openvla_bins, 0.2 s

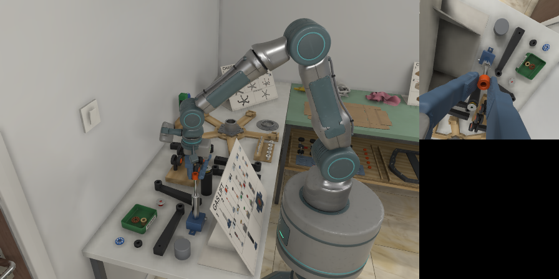R -60 122 1088, -3 80 59, -99 -12 12, 21. Base. Camera 908, 1 -86 -52

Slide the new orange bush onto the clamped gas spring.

128 131 130 128 128 128 39 128 128 128
